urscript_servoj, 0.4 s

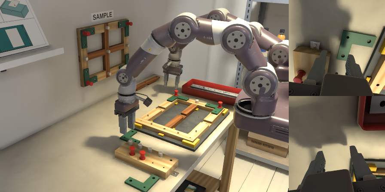R joints 2 66 -5 74 -1 41 77, 597 -212 45, 8 -1 -100, -98 -18 -7, 52. L joints 18 34 38 68 0 41 -18, 491 329 60, -1 0 -100, 0 -100 0, 41. Torso joints 708. Base. Camera -126 1135 647, 51 -76 -40, -83 -56 2
servoj([0.0406, 1.1437, -0.0868, 1.2877, -0.0089, 0.7188, 1.3514]) # right
rq_move(113) # right
servoj([0.3133, 0.5909, 0.6630, 1.1824, -0.0036, 0.7096, -0.3119]) # left
rq_move(145) # left
set_torso([0.708])
set_base([0.000, 0.000, 0.0000])

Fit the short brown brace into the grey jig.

servoj([0.0398, 1.1430, -0.0820, 1.2834, -0.0122, 0.7196, 1.5411]) # right
